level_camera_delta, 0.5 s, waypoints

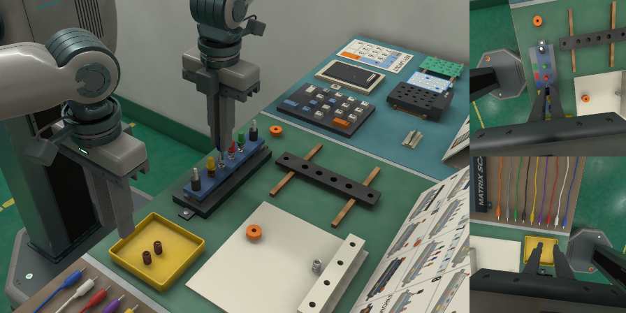R -174 511 471, 0 100 0, -81 0 59, 29. L -23 516 679, 0 100 0, 81 0 -59, 10. Base. Camera 622, 0 63 77, 100 0 0

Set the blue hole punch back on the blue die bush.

R500500500500500500500 L500524499500500500490 B500500500
